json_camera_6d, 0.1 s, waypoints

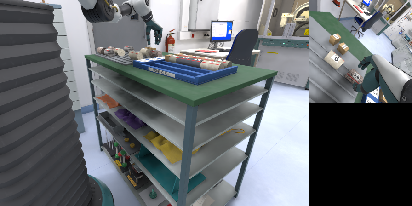R -8 -372 1012, -1 91 41, 70 -29 66, 51, tips 15 14 125, 24 80 125, 7 80 126, -10 40 66, -21 39 59. Base. Camera 1060, 1 -91 -41
{"arm": {"position": [-0.008, -0.372, 1.012], "rotation": [-0.719, -0.289, 0.633, 0.695, -0.291, 0.657], "gripper": 0.051, "thumb": [0.015, 0.014, 0.125], "index": [0.024, 0.080, 0.125], "middle": [0.007, 0.080, 0.126], "ring": [-0.010, 0.040, 0.066], "little": [-0.021, 0.039, 0.059]}, "base": [0.000, 0.000, 0.000]}

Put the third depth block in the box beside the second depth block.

{"arm": {"position": [-0.008, -0.372, 1.014], "rotation": [-0.718, -0.289, 0.633, 0.696, -0.293, 0.656], "gripper": 0.051, "thumb": [0.015, 0.013, 0.125], "index": [0.024, 0.080, 0.125], "middle": [0.007, 0.079, 0.126], "ring": [-0.010, 0.040, 0.066], "little": [-0.021, 0.040, 0.059]}, "base": [0.086, 0.077, -0.093]}
